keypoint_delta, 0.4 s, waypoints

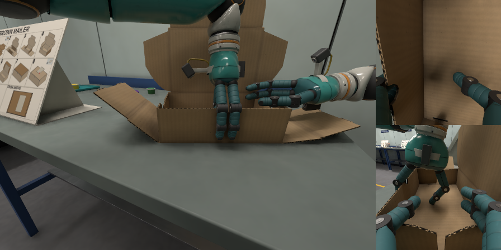R 165 72 351, -99 14 4, 3 -7 100, 62, tips 0 -36 148, 12 42 150, -12 43 150. L 73 129 309, 2 98 -19, 1 19 98, 53, tips 0 30 143, 12 -40 147, -12 -40 147. Base. Head 4 22. Camera 152, 0 37 93, 100 0 0

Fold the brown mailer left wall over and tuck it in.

R498517501502494559499503437t500532488i500467490m500466490 L499512504498501498499495490t500508503i500504500m500504500 B500500500 E500499
